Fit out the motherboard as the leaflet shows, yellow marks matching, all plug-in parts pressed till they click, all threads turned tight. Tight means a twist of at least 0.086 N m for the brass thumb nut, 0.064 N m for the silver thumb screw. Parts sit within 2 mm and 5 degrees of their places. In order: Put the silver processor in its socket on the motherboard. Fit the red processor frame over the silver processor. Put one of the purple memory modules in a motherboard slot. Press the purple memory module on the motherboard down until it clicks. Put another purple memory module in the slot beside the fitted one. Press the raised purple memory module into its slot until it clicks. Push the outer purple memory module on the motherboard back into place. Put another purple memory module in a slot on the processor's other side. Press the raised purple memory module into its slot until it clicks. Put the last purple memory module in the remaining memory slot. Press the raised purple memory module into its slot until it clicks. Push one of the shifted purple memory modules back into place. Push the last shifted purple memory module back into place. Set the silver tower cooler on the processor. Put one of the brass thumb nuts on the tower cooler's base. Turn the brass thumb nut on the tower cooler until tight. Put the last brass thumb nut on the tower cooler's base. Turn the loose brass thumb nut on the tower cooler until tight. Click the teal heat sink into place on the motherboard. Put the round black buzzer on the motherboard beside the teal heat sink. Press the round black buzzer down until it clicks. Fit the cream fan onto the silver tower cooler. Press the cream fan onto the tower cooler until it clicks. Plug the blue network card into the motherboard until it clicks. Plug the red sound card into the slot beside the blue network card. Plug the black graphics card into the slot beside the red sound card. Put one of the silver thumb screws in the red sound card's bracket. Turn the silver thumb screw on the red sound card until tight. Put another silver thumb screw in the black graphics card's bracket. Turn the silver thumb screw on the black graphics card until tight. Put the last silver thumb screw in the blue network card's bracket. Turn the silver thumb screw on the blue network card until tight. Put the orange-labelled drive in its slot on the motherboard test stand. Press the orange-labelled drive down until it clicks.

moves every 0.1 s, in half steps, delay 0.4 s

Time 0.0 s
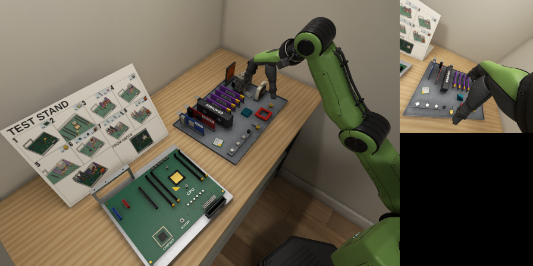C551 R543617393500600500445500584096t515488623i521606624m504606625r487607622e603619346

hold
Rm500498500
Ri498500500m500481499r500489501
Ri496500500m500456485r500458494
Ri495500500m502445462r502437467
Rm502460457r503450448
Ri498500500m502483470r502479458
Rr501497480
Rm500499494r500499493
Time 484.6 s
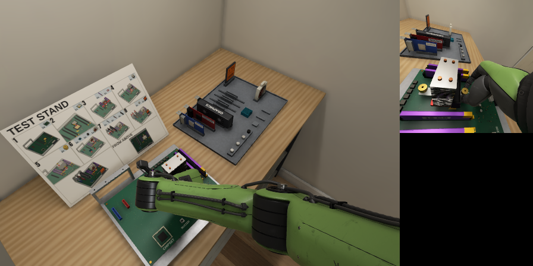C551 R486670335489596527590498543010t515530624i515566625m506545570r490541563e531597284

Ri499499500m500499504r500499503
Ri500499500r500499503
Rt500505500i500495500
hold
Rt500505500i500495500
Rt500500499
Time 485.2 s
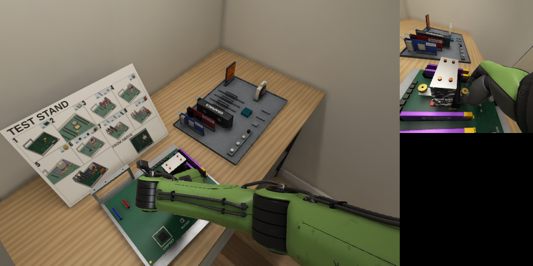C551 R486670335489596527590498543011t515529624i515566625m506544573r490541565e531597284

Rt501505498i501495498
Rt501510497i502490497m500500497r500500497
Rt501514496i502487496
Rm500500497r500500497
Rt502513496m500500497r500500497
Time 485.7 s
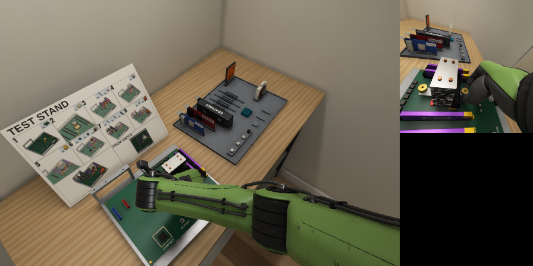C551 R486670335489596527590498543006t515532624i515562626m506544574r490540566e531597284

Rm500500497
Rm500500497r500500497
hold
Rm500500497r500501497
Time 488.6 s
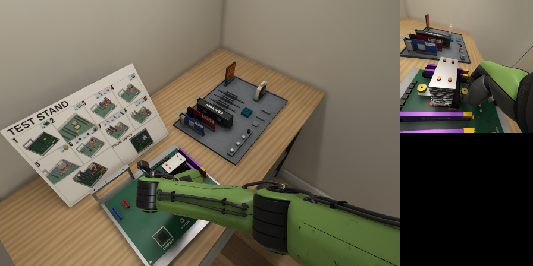C551 R486670335489596528590498543010t514530624i516564625m507544566r490541558e531597284

Rt510513498i494487496r500500501
R498498500t511512498i494487496
Rt511507499i495491497m500500501
Rt512507498
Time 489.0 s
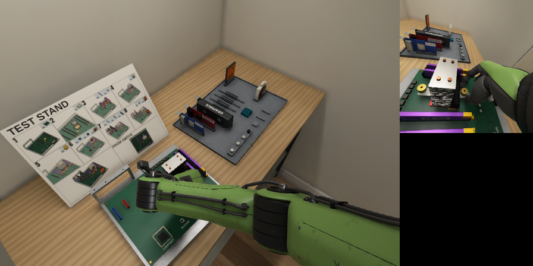C551 R486670335489596528590498543002t502534624i529559626m507544568r490541560e531597284

Rt512507498i495490496
Rt513508497i496489495
Rt513509497i495489495
Rr500500501
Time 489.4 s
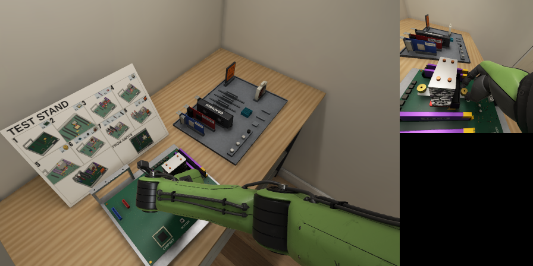C551 R486670335489596527590498543000t504539624i525557626m507544569r490541561e531597284

Rt514511496i497488495
hold
R496498502
Rt509494501i498504500
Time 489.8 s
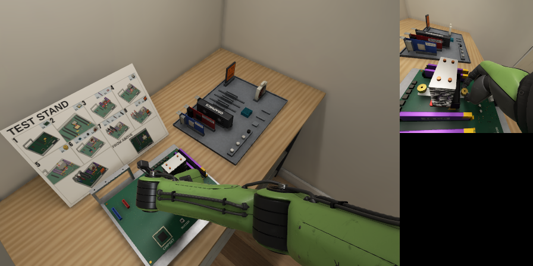C551 R486670335489596527590498543000t505538623i522558626m507544569r490541561e531597284

Rt508491501i497507500
Rt507492501i499506500
R500500502500500500500t497497500i505502500
Rt489502500i510498500
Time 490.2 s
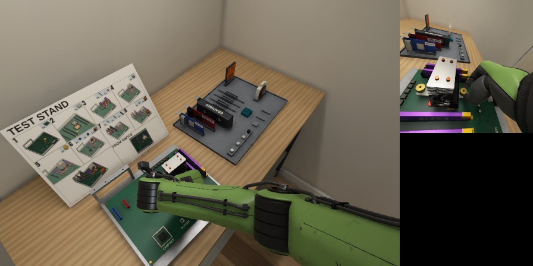C551 R487670335489596527590498543000t508537623i517559625m507544569r490541562e531597284

Rt487506500i512495500
Rt492508500i508493500
R500500498t500509500i501492499
Rt507512499i495488497
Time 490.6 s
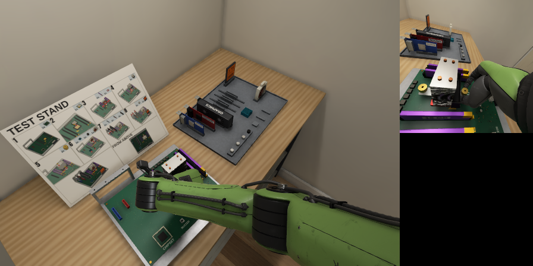C551 R486670335489595528590498543011t512529624i519565625m507544570r490541562e531597284

Rt510513498i493486495
Rt511507499i495490497
hold
Rt511507498i496490496
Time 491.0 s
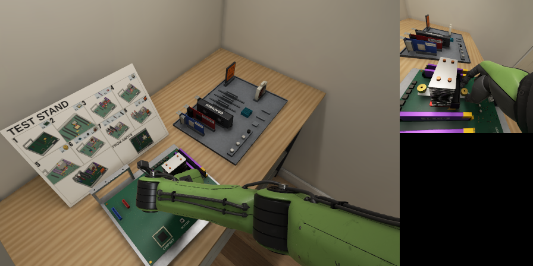C551 R486670335489595528590498543000t503538624i528557625m507544570r490541562e531597284

Rt511508498
Rt512508497i496489495
Ri496489495
Rt512509497
Ri497488495
Rt513510497
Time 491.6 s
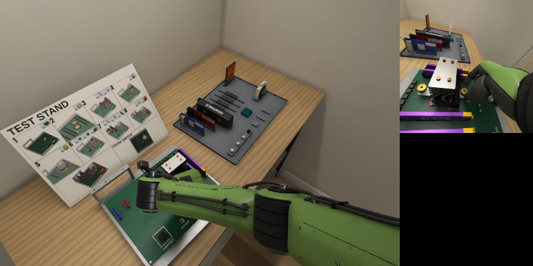C551 R486670335489596527590498543000t505538624i524558626m507544570r490541562e531597284

Rt506495501i499502500
Rt504492501i500505500
Rt503492501i501505500
Rt498497501i503502500
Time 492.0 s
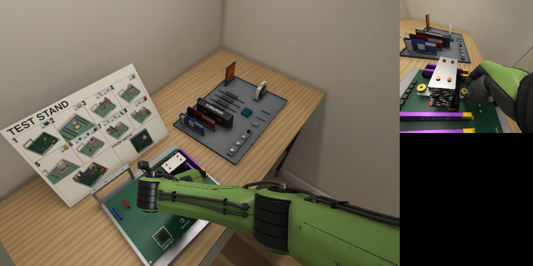C551 R487670335489596527590498543000t506538623i520559625m507544570r490541562e531597284

Rt494501500i507499500
Rt492505500i508496500
Rt493506500i507495500m500500501
Rt498507500i502494500
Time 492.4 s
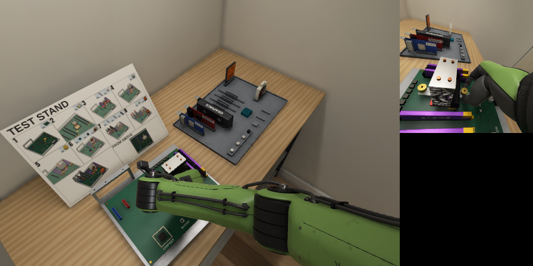C551 R486670335489595527590498543008t511531624i519563625m507544570r490541562e531597284

Rt505510499i496490498
Rt510512498i493486496
Rt512508499i494489497
Ri496490496
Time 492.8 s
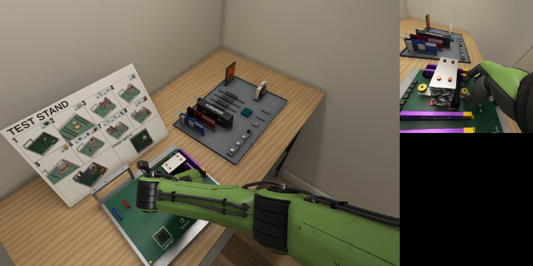C551 R486670335489595528590498543004t502533624i528560626m507544570r490541562e531597284

hold
Ri497490496
Rt511507498i496490496
hold
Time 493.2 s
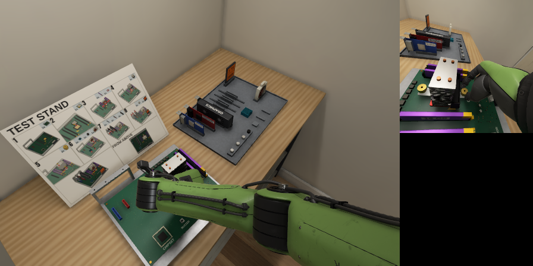C551 R486670335489595527590498543000t504539624i525557626m507544570r490541562e531597284

Rt512508497
Ri497489496
hold
Rt503497501i499501500
Rt501495501i501503499
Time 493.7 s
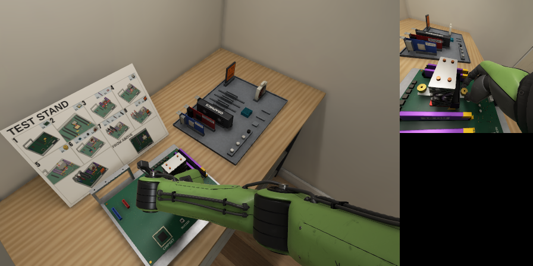C551 R486670335489596527590498543000t505538624i523558626m507544570r490541562e531597284

Rt500493501i502504499
Rt499496500i502502499
Rt497499500i503500500
Rt496502500i504498500
Rt496504500i504497500
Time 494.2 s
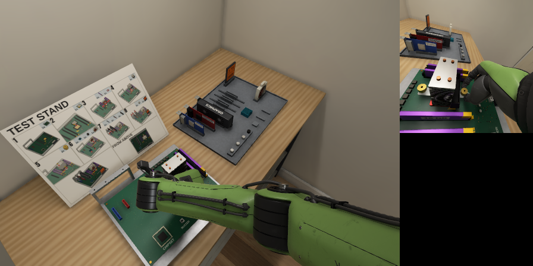C551 R486670335489595527590498544002t506536624i523560626m507544570r490541562e531597284

Rt499505500i502496500
Rt504508500i498492499
Rt509511499i494488497
Rt511512498i493486496
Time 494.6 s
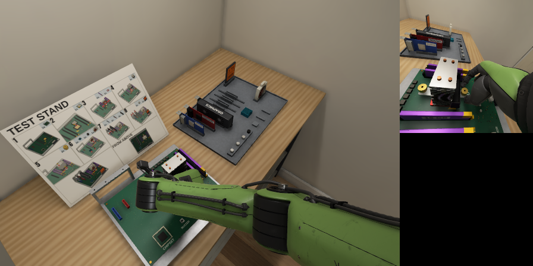C551 R486670335489595527590498543005t502533624i527561625m507544570r490541562e531597284

Rt511507499i495490497
hold
Ri497490496
Rt511507499
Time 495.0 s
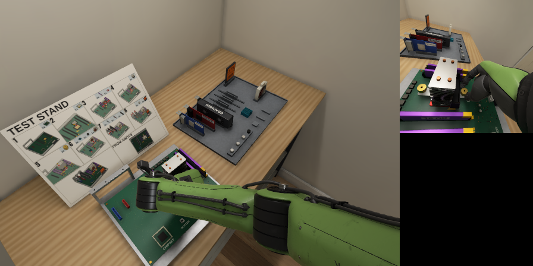C551 R486670335489595528590498543000t504539624i527557625m507544570r490541562e531597284

hold
Rt511507498i496490496
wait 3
Rt507508498
Rt502501500i501497498
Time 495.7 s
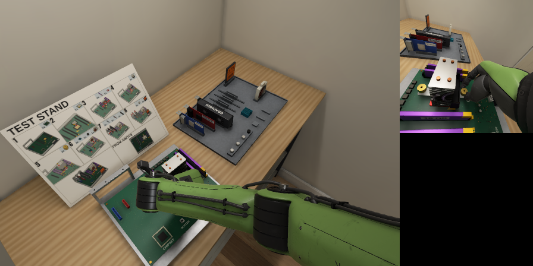C551 R486670335489595527590498543000t505539624i525558626m507544570r490541562e531597284

Rt498495500i504503499
Rt499494501i502504500
Rt502493501i498505500
Rt507494500i494504500
Rt510496500i492503500
Rt499500500i501500500
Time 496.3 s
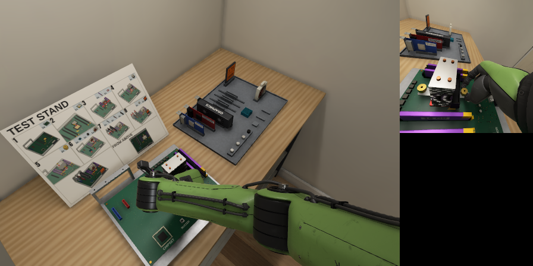C551 R486670335489596527590498543000t504537623i525559625m507544570r490541562e531597284

Rt500500501i498500500m500500502r500500501
Rt504499500i496501500m500499504r500499504
Ri494501500
Rt504498500i497502500
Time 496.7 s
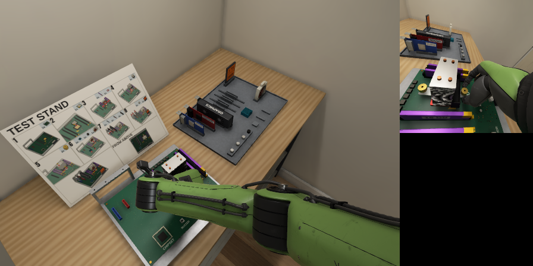C551 R486670335489595527590498543009t510530624i520564625m507544570r490541562e531597284

Rt501498500
R502498498500498500500i499501500
hold
hold
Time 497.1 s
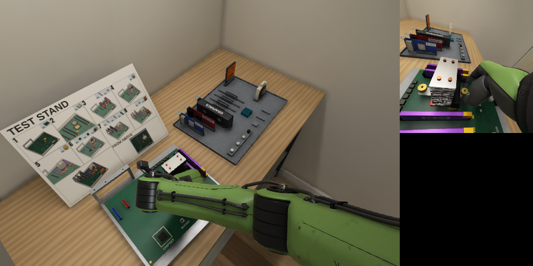C551 R486670335489595527590498543010t514529624i516565626m507543574r490540565e531597284

R500500500
hold
Rt500506500i500494500
hold
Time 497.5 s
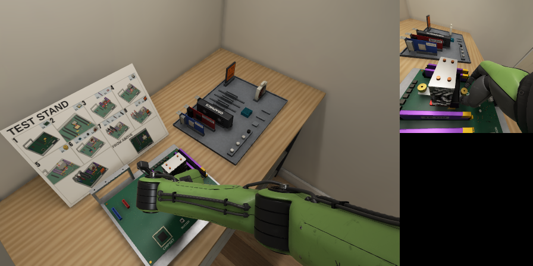C551 R486670335489595528590498544013t515527624i515566626m507543574r490540566e532597284

Ri501494500
Ri501494500
Rt501504499i501495499
Rt501509497i501491496m500500497r500500498
Rt501513496i502487495r500500497
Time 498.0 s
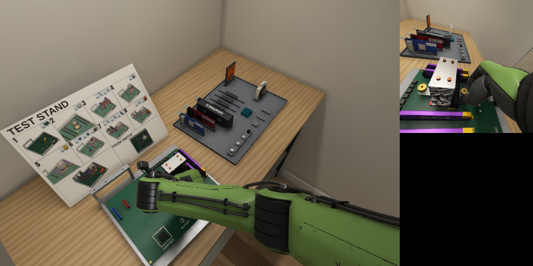C551 R486670335489595527590498544006t515531625i515562626m507543574r490540566e532597284

Rm500500497r500500497
Rt501513496m500500497r500500497
Rm500500497r500500497
Rm500500497r500500497
hold
Rm500500497r500501497
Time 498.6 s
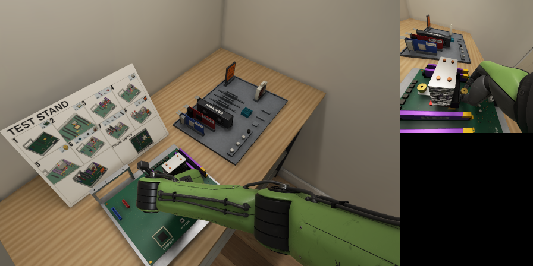C551 R486670335489595527590498544004t515533624i516560625m507544572r490540563e532597284

hold
Ri502487496m500500497r500501498
hold
Rm500501497r500501499
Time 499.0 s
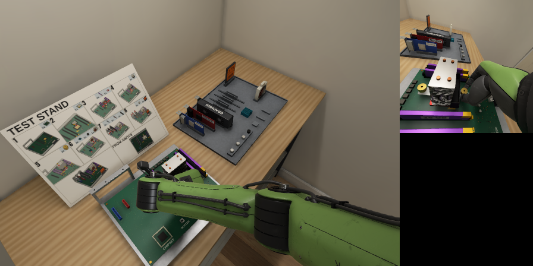C551 R486670335489595527590498544004t515533624i516560625m507544568r490540559e532597284

hold
hold
hold
hold
hold
